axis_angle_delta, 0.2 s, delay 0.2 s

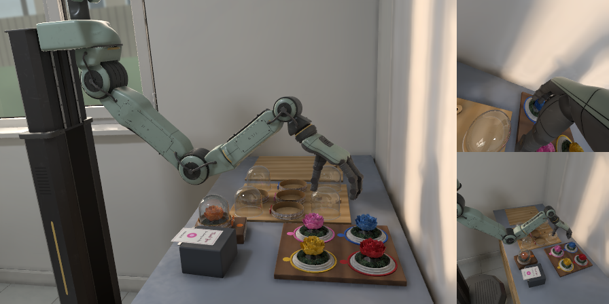R 786 -80 121, 1 0 -100, 93 -36 1, 102, tips 19 -3 150, 27 116 150, 5 119 150, -16 119 145. Base. Camera 750 -1186 550, -22 94 -27, 97 21 -8

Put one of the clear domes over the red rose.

position: -2.3 6.5 -0.3; rotation: 0.45 0.87 0.21 0.5; gripper: 10.0; thumb: 0.0 0.1 0.0; index: 0.0 0.0 0.0; middle: 0.0 -0.1 0.0; ring: 0.0 0.0 0.0
base: 0.0 0.0 0.0
